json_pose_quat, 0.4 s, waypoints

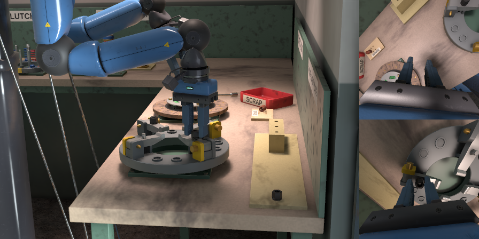R 387 -268 110, 0 0 -100, -82 58 0, 28. L 400 66 177, 38 -18 -91, -85 -45 -27, 30. Base. Camera 228 -1557 511, 9 96 -28, 99 -10 -2
{"right": {"position": [0.387, -0.268, 0.110], "rotation": [0.002, -0.460, 0.888, -0.001], "gripper": 0.028}, "left": {"position": [0.400, 0.066, 0.177], "rotation": [0.024, -0.824, 0.524, -0.215], "gripper": 0.030}, "base": [0.000, 0.000, 0.000]}

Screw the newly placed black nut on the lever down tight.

{"right": {"rotation": [0.000, -0.808, 0.589, -0.001]}}
